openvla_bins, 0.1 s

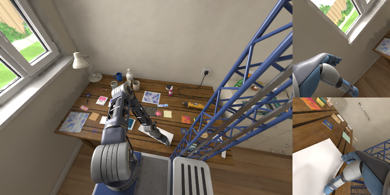R 133 355 931, 2 64 77, 92 29 -27, 81, tips 13 -10 103, 17 89 104, 4 90 105, -10 90 102. L -537 146 357, 0 64 77, 99 13 -11, 81, tips 13 10 103, 18 -89 104, 3 -89 105, -11 -90 102. Camera 964, 0 -64 -77

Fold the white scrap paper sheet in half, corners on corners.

128 129 130 128 128 128 255 128 128 128 128 128 128 128 128 128 128 128 128 128 128 128 128 128 128 255 128 128 128 128 128 128 128 128 128 128 128 128
